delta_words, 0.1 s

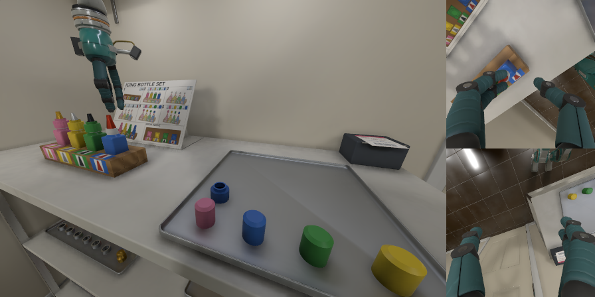R 429 -161 -66, 1 100 0, -78 0 63, 126, tips 0 -75 146, 12 74 147, -12 74 147. L -272 22 382, 0 100 1, 42 1 -91, 43, tips 0 30 145, 12 -30 147, -12 -30 147. Base. Head 39 20. Camera 206, 0 34 94, 100 0 0

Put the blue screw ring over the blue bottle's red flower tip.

R right 0i500500500m500500500 L right 47 down 19 near 22 ccw 8 open 1t500500500i500500500m500500500 B500500500
